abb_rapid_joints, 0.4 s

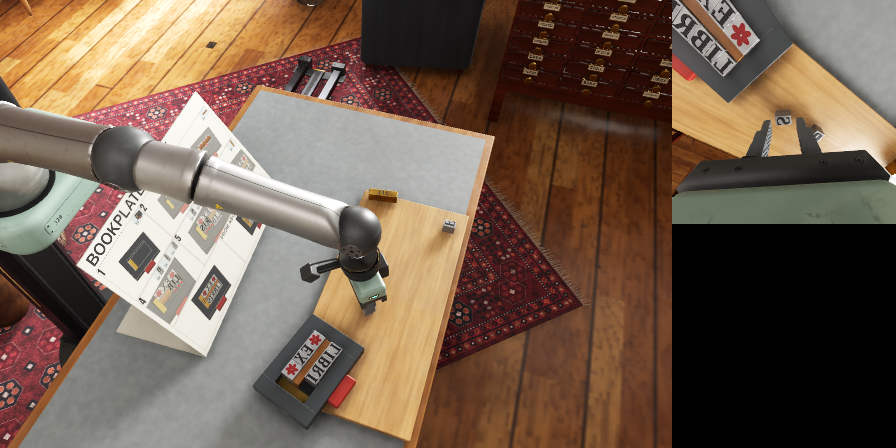R joints 6 76 23 35 -21 68 -32, 782 17 62, 7 5 -100, -63 78 0, 35. Torso joints 594. Base. Camera 903 -435 927, -21 56 -80, 95 32 -3
MoveAbsJ [6.3,75.6,23.1,35.4,-21.0,67.6,-32.1], vmax, fine, tool0;
g_MoveTo 34.8;
Set_torso [593.8];
Set_base [0.0,0.0,0.0];

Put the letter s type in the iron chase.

MoveAbsJ [6.2,76.7,23.0,34.8,-21.0,67.0,-32.4], vmax, fine, tool0;
